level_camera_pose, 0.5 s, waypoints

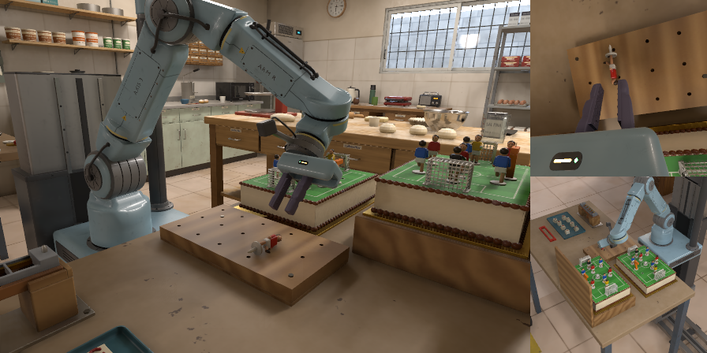R 25 192 535, -44 74 -50, -75 0 67, 22. Base. Camera 286, 0 27 96, 100 -1 0
R506548384456574450425500567022 B500500500

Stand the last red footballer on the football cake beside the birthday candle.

R507550385451567445425500567018
